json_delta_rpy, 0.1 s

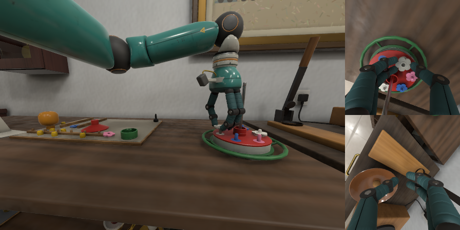R 694 -243 160, 25 31 -92, 37 85 39, 15, tips 0 -17 145, 12 16 147, -12 16 147. L 515 95 66, 2 -1 -100, 59 80 0, 26, tips 0 25 146, 12 -18 147, -12 -17 147. Base. Head 31 10. Camera 172 48 144, 84 51 -17, 52 -85 0

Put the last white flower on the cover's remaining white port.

{"left": {"position": {"x": 0.1, "y": 0.0, "z": -3.0}, "grip": 0.09}}
